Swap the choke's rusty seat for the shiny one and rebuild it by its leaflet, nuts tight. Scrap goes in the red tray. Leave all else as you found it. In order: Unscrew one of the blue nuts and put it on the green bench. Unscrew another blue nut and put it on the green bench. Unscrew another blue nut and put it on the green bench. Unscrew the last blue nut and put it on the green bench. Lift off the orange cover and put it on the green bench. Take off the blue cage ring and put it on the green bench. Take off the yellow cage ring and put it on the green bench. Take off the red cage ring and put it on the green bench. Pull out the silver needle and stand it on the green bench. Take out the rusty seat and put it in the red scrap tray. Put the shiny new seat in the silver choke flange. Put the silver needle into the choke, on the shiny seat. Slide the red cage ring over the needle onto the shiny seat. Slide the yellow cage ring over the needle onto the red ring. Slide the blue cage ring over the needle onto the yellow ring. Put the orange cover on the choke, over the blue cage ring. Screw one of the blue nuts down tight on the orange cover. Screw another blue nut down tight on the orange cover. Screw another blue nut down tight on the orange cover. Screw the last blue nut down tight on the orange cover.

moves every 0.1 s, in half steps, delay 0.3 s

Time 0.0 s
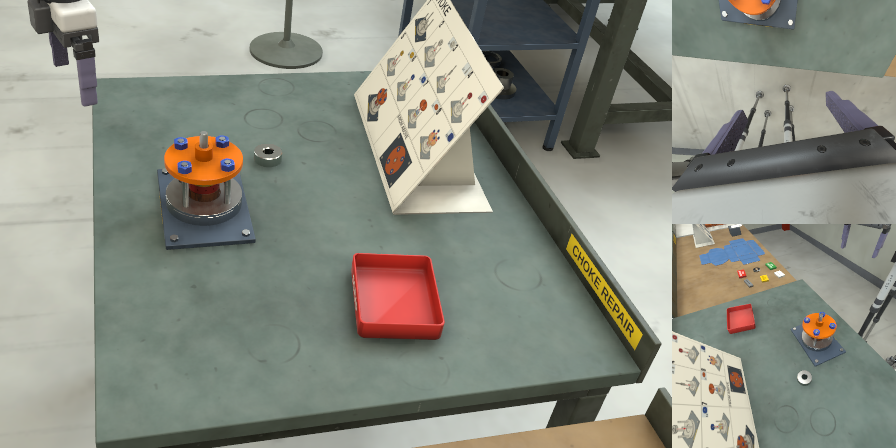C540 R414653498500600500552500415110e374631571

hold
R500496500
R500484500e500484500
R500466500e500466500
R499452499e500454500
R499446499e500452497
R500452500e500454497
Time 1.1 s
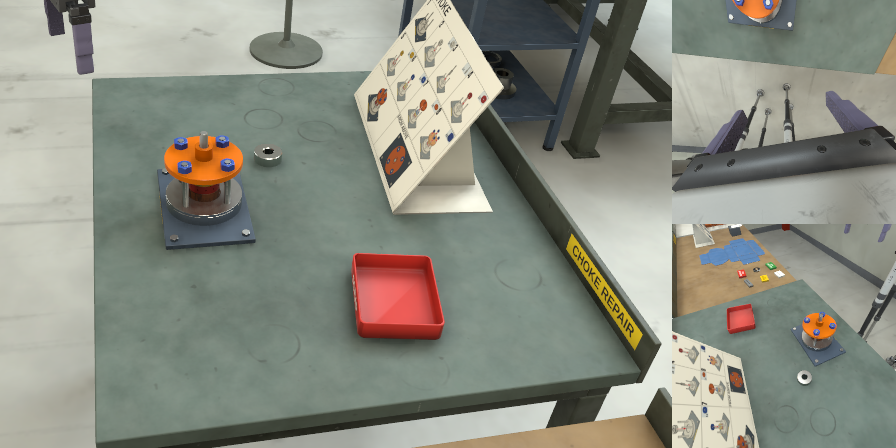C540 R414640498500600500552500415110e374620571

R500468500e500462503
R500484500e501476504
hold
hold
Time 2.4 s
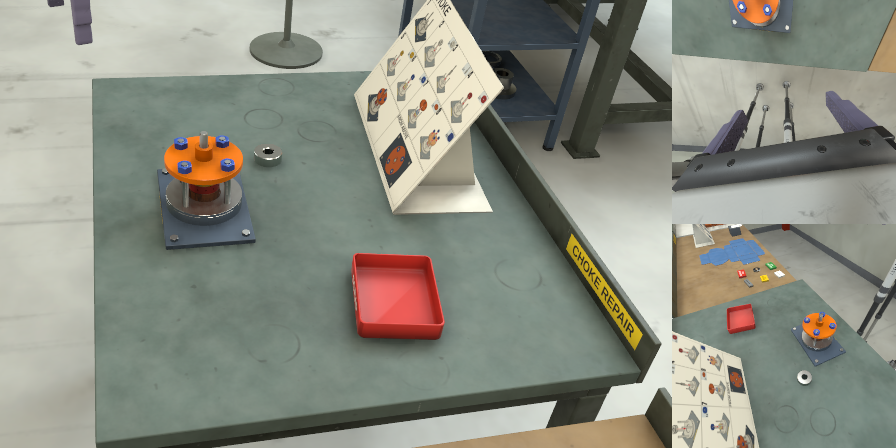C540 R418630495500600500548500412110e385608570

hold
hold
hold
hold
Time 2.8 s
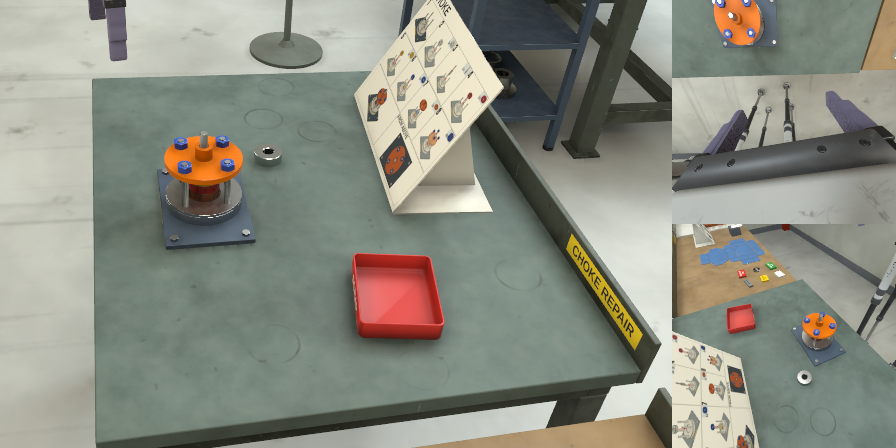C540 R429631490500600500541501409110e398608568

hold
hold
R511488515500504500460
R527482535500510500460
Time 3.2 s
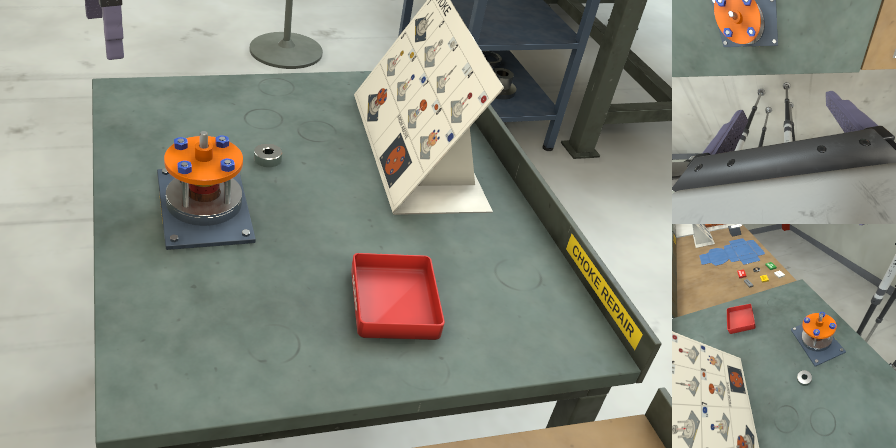C540 R428630490500600500541500409110e397608568

R547490563500516500460
R559508582500522500500e493534534
R562538585500524500460e481534542
R555566577501524499460e473532544
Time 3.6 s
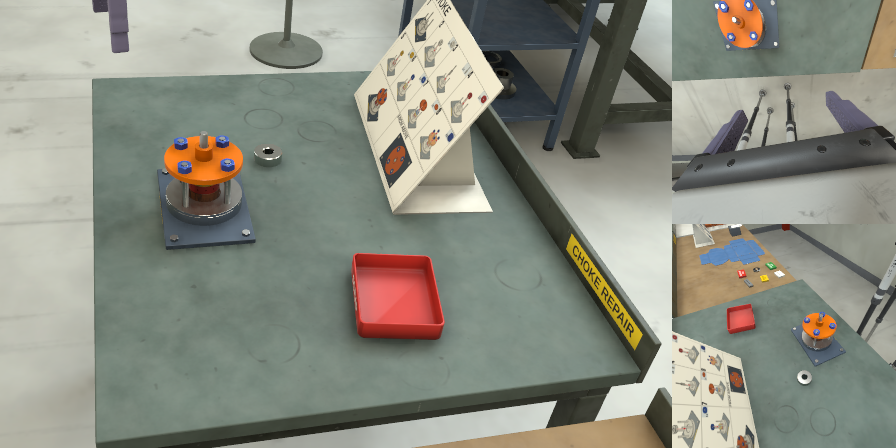C540 R430628494500600500538500407110e398609569

R544590563501522499460e480544543
R535602547500520500471e476536539
R525612534500516500500e479538536
R517616525501514499500e489550532
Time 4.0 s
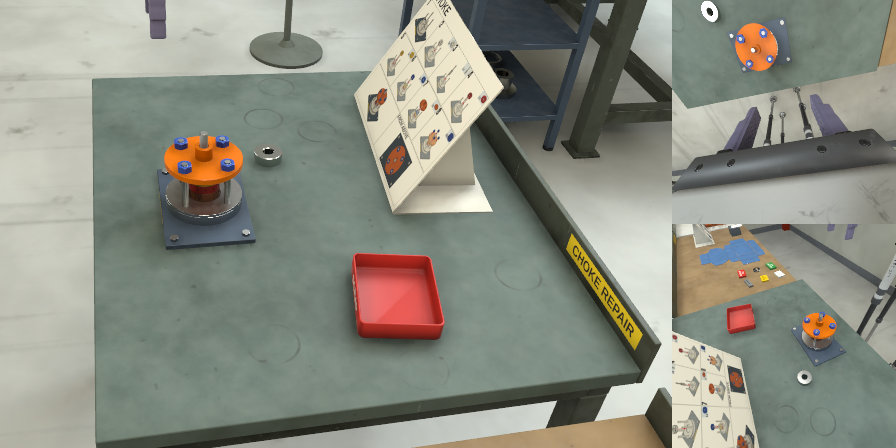C540 R443638512500600500520500402056e394619579

R512618516500512497500e496562528
R508616512499512499500
R504602507500510500500
R503584503500508500500
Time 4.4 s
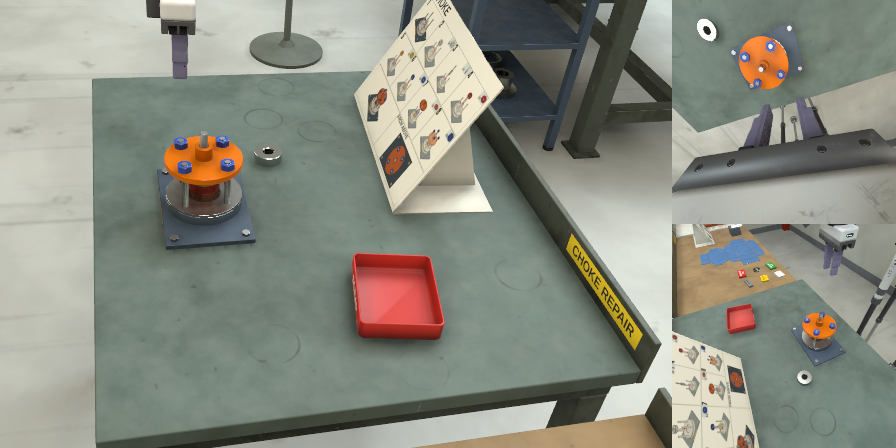C540 R448659518499600500509500400034e392626584

R501562501
R500544500500502500500
R500522500
hold
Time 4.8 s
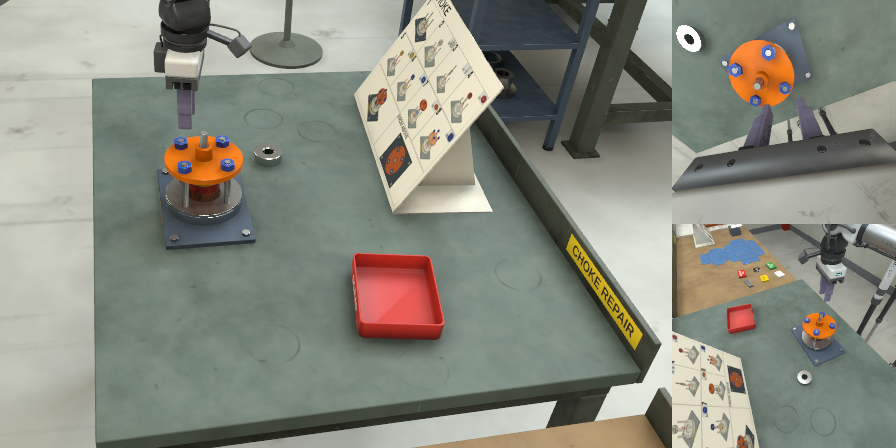C540 R449682520500600500501500400034e391640588

R500500500
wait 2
R496522498500482500500
R492546500500464500500
R493560498500468500500
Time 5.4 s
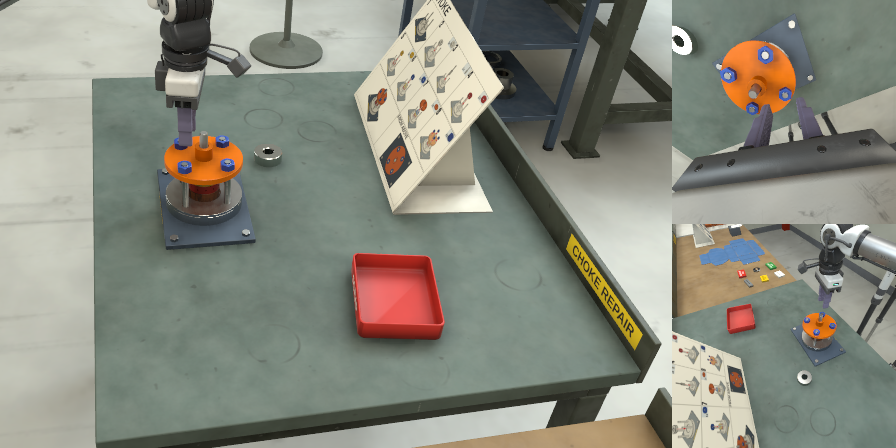C540 R449687520500600500501500400034e391641589

R496560498500482500500
R499550499
R499534501500498500466
R500516500
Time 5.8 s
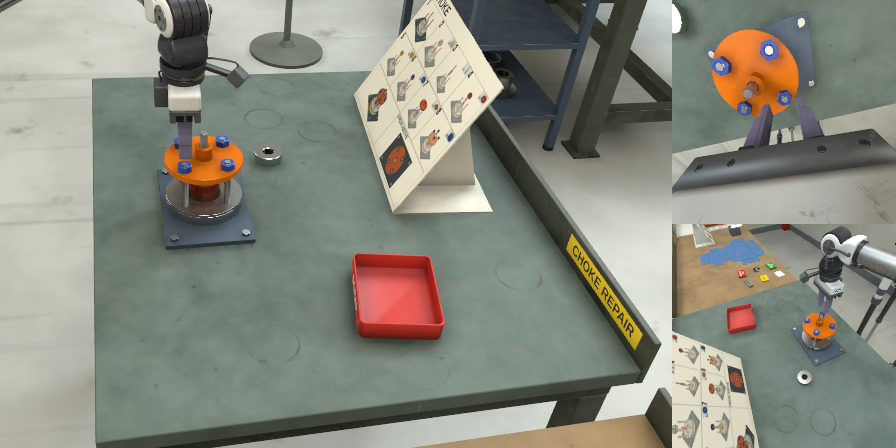C540 R448696520500600500520500402034e391645590

hold
R500500500
hold
hold
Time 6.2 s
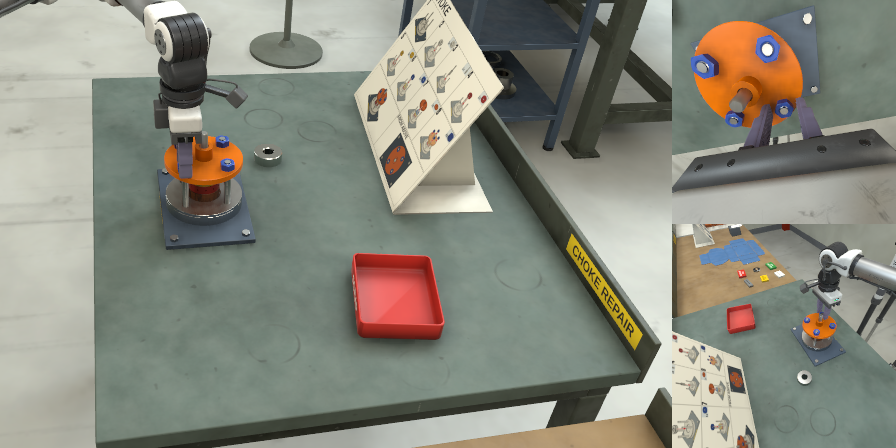C540 R448702520500600500522500402022e391647590

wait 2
R500500500500484500500
R500500500500462500500
R500500500500428500500
R500500500500400500500
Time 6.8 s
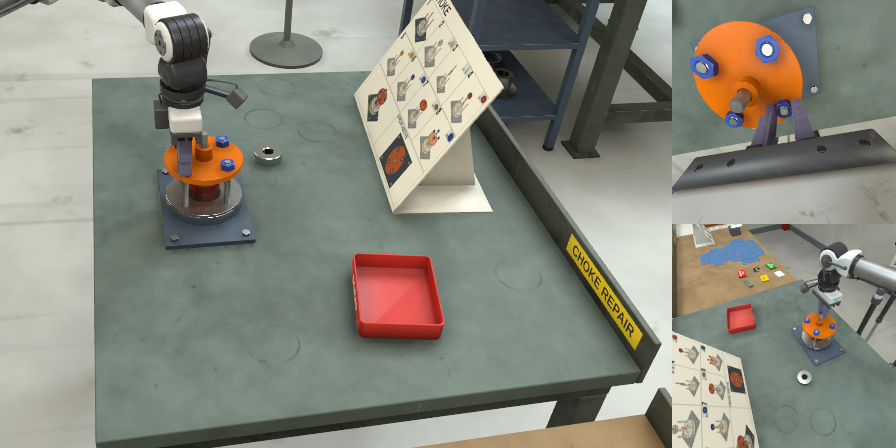C540 R448702520500600500525500403021e391647590

R500500500500388500500
R500500500500386500500
R500500500500386500500
R500500500500386500500
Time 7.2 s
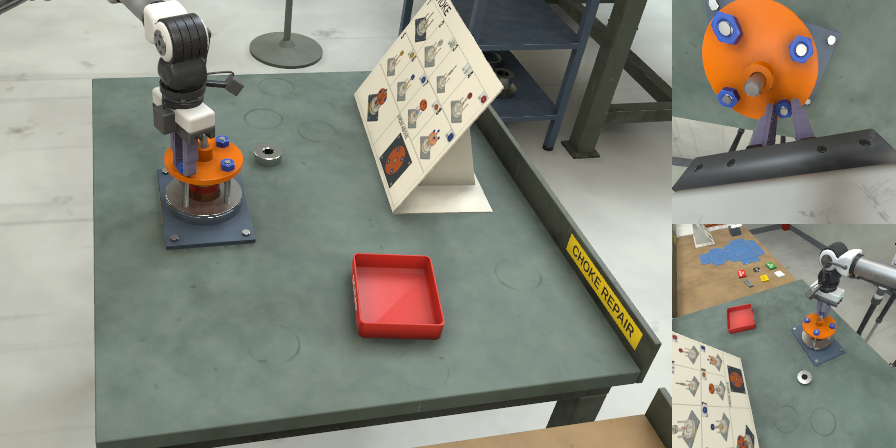C540 R448702520500600500578500437021e390644590

R500500500500386500500
R500500500500386500500
R500500500500386500500
R500500500500386500500e499482496
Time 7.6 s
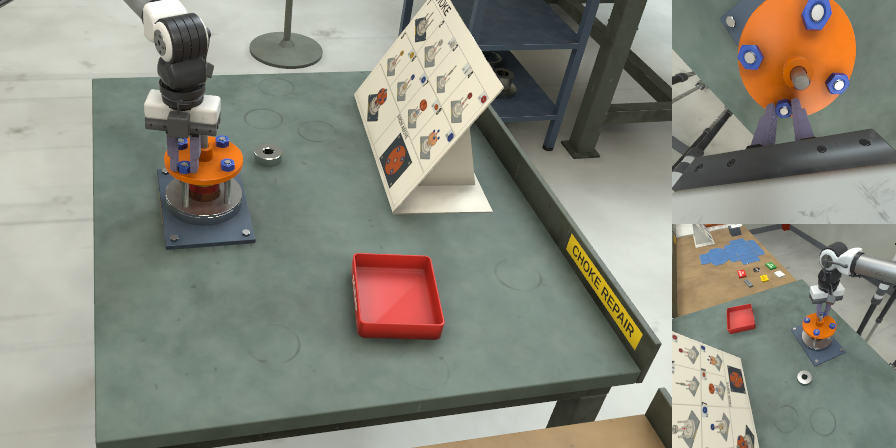C540 R448702520500600500599500515021e390640589

R500500500500386500500
R500500500500386500500
R500500500500386500500
R500500500499386501500
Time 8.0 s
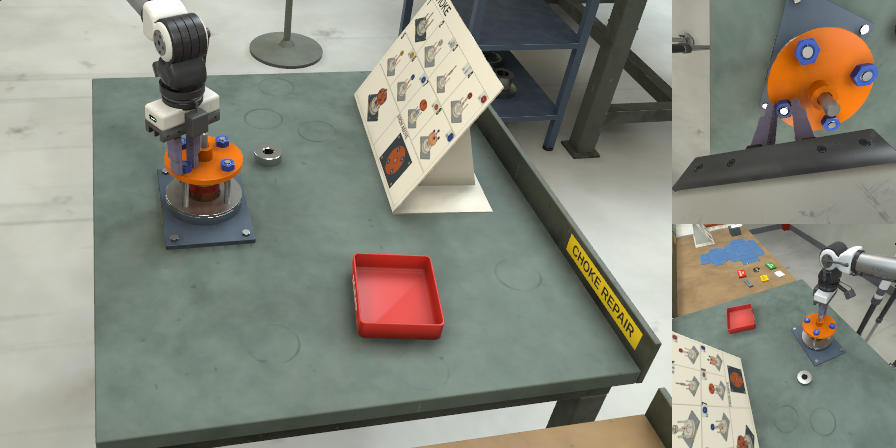C540 R448702520500600500555500583021e389635588

R500500500499386501500
R500500500500386500500
R500500500500386500500e500498500
R500500500500386500500e501512504
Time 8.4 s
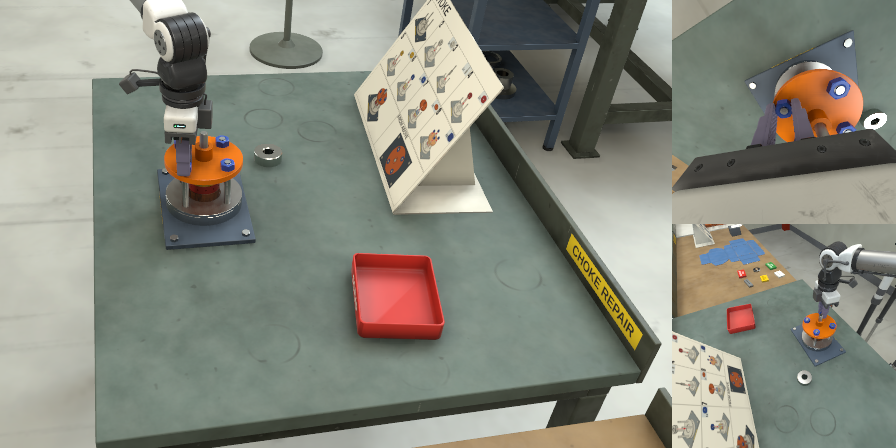C540 R448702520500600500475500597021e389629587

R500500500500386500500
R500500500500386500500e499486496
R500500500500384500500e500506503
R500500500500392500510
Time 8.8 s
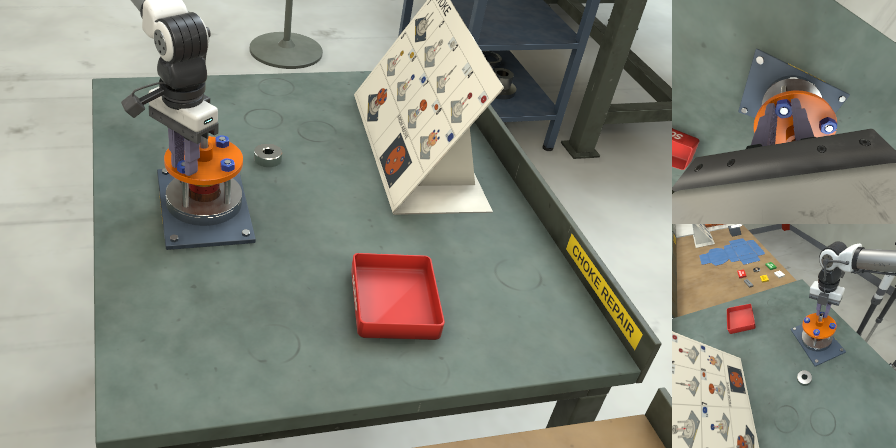C540 R448702520500600500417500556021e389629587

R500500500500432500500
hold
R500500500500496500500
hold
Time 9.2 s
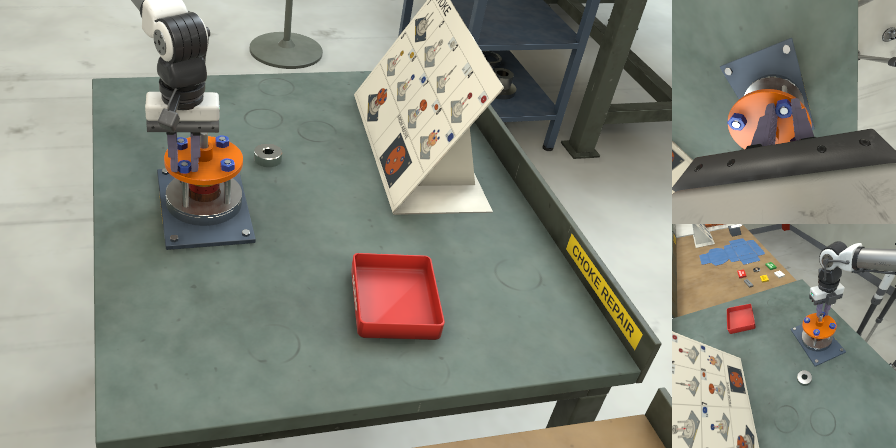C540 R448702520500600500402500478021e389627586

hold
R500500500500508500500
R500500500500548500500
R501500501500592500500e504534510
R501500501500616500500
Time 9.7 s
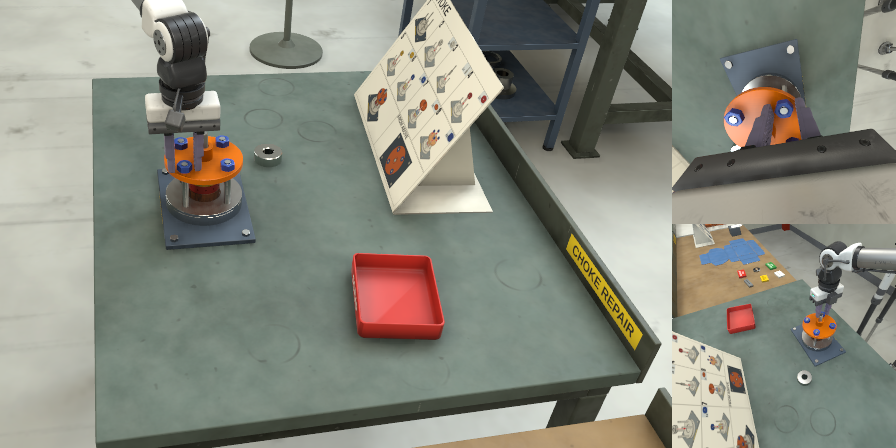C540 R448702520500600500403500477031e388627586

R500502500500620500500
R499500499500620500500
R500500500500620500500
R500500500500618500500
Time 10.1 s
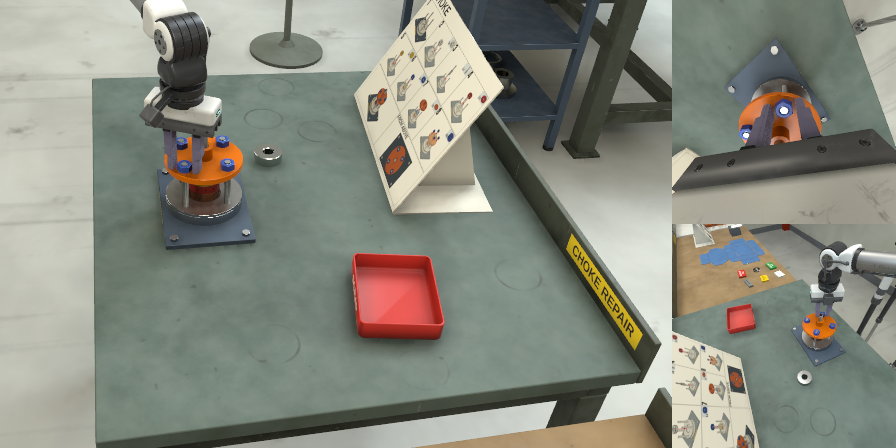C540 R448702520500600500409500542031e389634588

R500500500500618500500
R500500500500620500500
R500500500499620499500
R500500500499620499500e501528504
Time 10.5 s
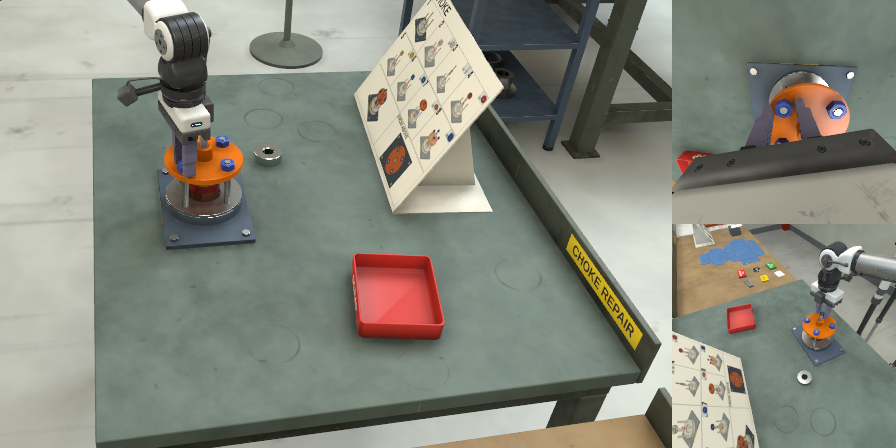C540 R448702520500600500463500593031e390637589

R500500500501620499500
R500502500501620499500
R500500500500618500500
R500500500500618500500
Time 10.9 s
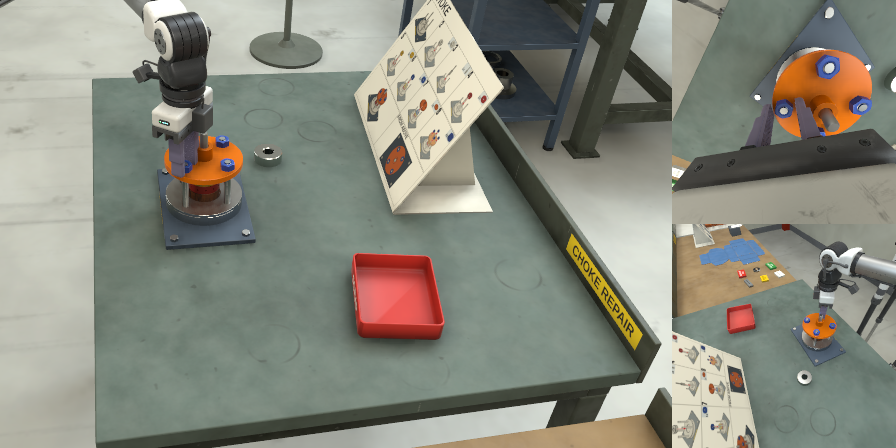C540 R448702520500600500557500582031e390643590

R500500500500620500500
R500500500500620500500e504520499
R500500500500620500500
R500500500500620500500
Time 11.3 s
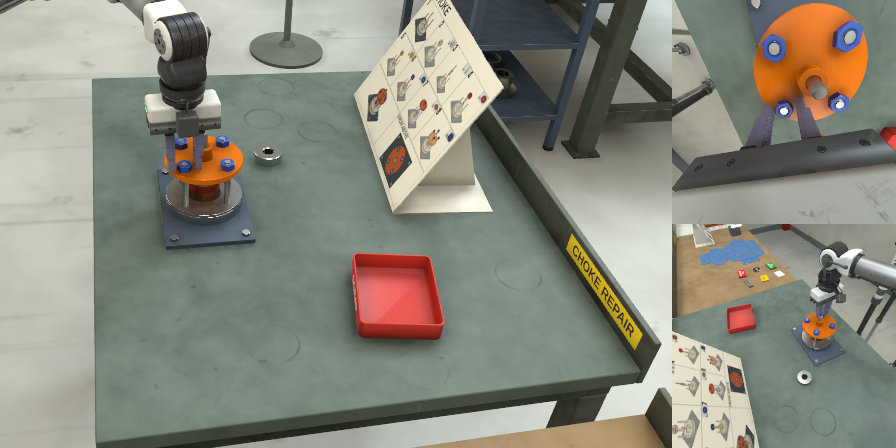C540 R448702520500600500598500520031e390646590

R500500500501618499500
R500500500501618499500
R500500500500620500500
R500500500500620500500
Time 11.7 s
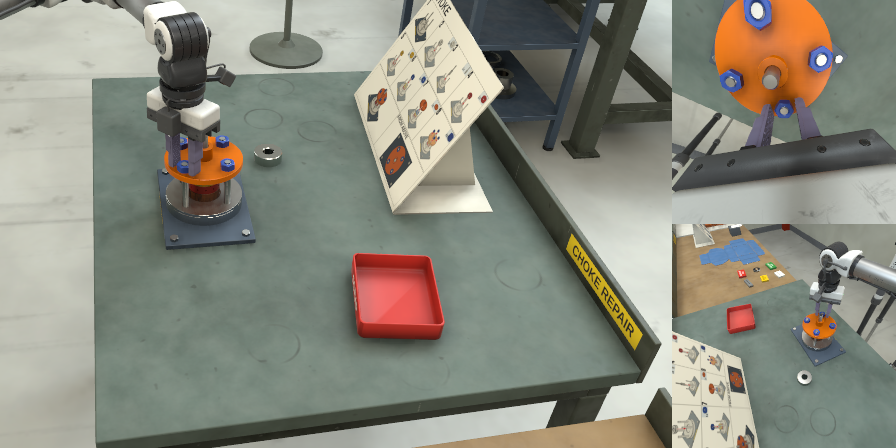C540 R448702520500600500571500430031e391650590

R500500500500612500469e501518501
R500500500500570500500
R500502500500526500500
hold
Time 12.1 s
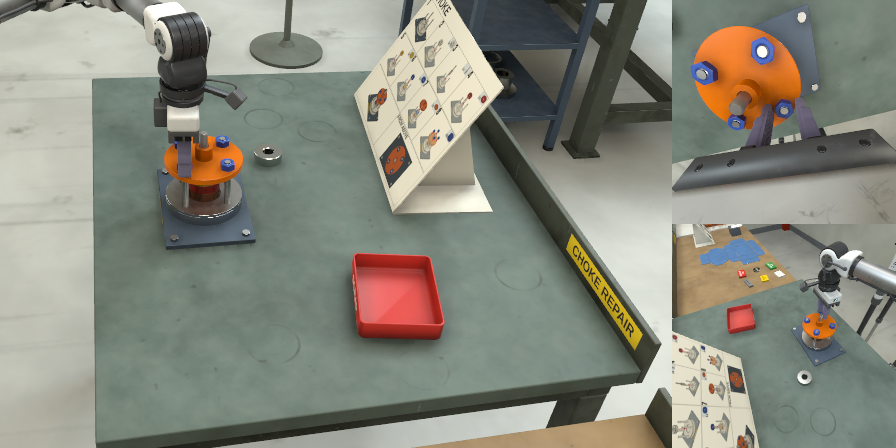C540 R448702520500600500492500400031e391653590

hold
hold
hold
hold
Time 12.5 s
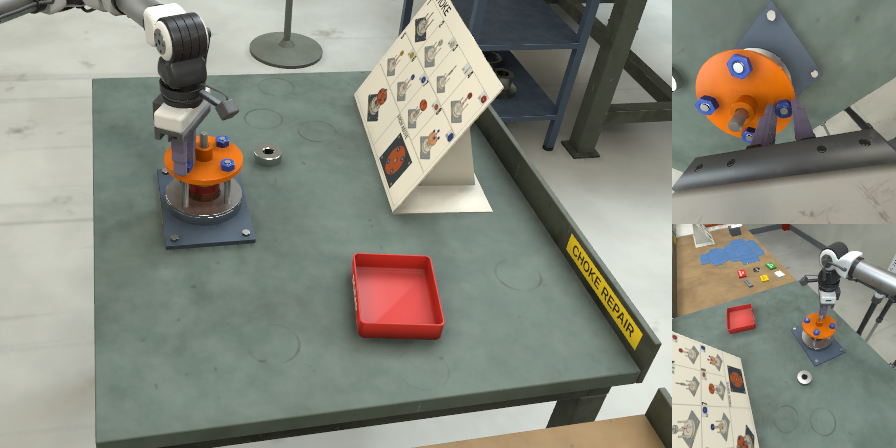C540 R448702520500600500472500404022e391654590

R500500500500452500500
R500500500500404500500
R500500500500382500500
R500500500500380500500
R500500500500380500500
R500500500499382501500e499496501
